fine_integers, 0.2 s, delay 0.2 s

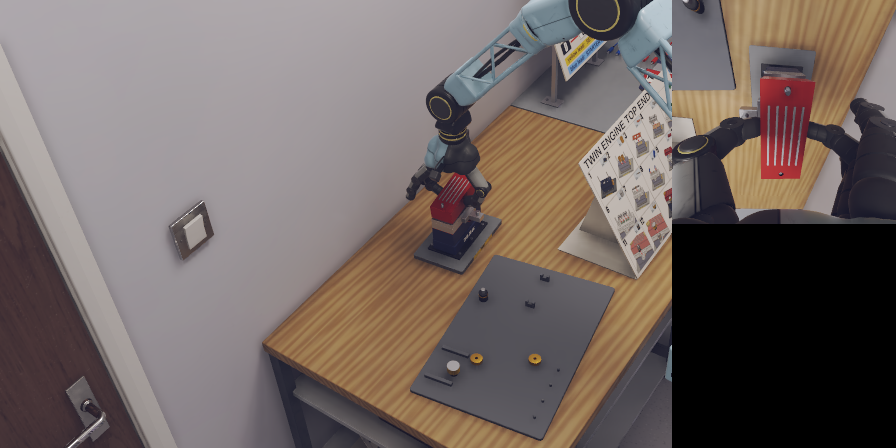R 802 -32 137, 6 -2 -100, 99 15 6, 48, tips 0 -38 162, 30 95 176, 0 34 161, -30 94 176. Camera -174 1180 1424, 58 -50 -65, -73 -66 -14
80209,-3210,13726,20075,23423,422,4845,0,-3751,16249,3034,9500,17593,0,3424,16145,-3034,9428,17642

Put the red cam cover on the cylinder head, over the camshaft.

80178,-3101,13057,20078,23428,415,3312,0,-2800,15986,3034,9527,17582,0,2070,15692,-3034,9479,17640
